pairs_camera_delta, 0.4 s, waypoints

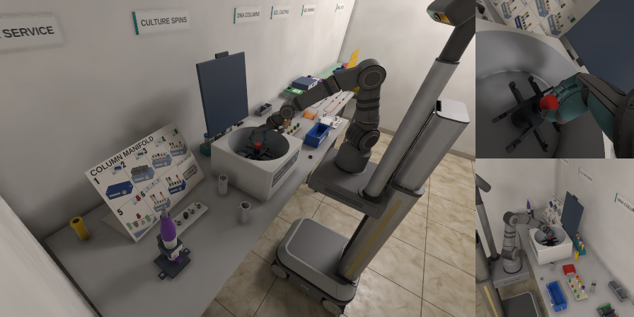R 95 -66 1081, -6 81 58, -97 -19 18, 27, tips 13 18 105, 17 58 105, 4 57 105. Base. Camera 1517, 5 -80 -60

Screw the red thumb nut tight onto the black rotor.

position x=-2 y=-2 z=+1 rotation rx=-2.2 ry=+30.4 rz=+22.5 grip=-15 thumb thumb_x=+2 thumb_y=+17 thumb_z=-5 index index_x=+0 index_y=-12 index_z=-3 middle middle_x=+0 middle_y=-5 middle_z=-2 | base forward=+0 left=+0 turn_left=+0.0
